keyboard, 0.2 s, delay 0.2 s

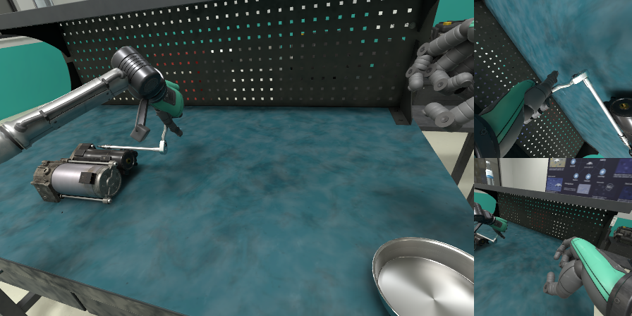R 195 116 280, -51 78 36, 9 -36 93, 17, tips 17 25 107, 17 70 108, 6 44 74, -10 40 66, -21 39 60. L -231 210 606, -66 40 64, -75 -45 -49, 0, tips 64 -96 79, 23 -42 58, 6 -39 53, -12 -38 47, -29 -40 44. Head 19 13. Camera 1156, -5 51 86, 99 10 0

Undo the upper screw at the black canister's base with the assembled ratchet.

L> a4 f1 w3
